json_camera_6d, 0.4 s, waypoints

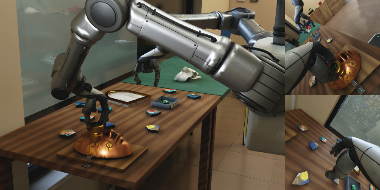R 18 -54 1605, -2 96 28, -90 -14 41, 57, tips 13 14 134, 26 87 135, 7 88 135, -11 43 71. L -155 95 1318, -2 96 30, -61 22 -76, 40, tips 14 -21 134, 26 -78 135, 7 -77 135, -11 -46 60. Base. Camera 1389, 2 -96 -28
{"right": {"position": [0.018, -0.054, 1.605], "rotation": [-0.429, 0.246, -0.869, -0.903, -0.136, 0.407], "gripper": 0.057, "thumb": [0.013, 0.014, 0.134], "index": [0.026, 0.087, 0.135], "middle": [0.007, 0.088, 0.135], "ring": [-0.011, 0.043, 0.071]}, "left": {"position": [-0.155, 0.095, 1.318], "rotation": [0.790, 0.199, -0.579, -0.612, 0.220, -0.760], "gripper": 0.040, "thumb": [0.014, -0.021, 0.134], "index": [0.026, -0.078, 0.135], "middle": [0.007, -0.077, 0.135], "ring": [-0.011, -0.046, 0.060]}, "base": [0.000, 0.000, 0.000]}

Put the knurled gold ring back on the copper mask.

{"right": {"position": [0.018, -0.053, 1.605], "rotation": [-0.429, 0.245, -0.870, -0.903, -0.136, 0.407], "gripper": 0.058, "thumb": [0.012, 0.013, 0.134], "index": [0.026, 0.087, 0.135], "middle": [0.007, 0.088, 0.135], "ring": [-0.011, 0.044, 0.070]}, "left": {"position": [-0.153, 0.098, 1.317], "rotation": [0.007, 0.283, -0.959, -1.000, -0.019, -0.013], "gripper": 0.025, "thumb": [0.020, -0.061, 0.121], "index": [0.023, -0.059, 0.129], "middle": [0.007, -0.060, 0.129], "ring": [-0.011, -0.046, 0.060]}, "base": [0.000, 0.000, -0.001]}
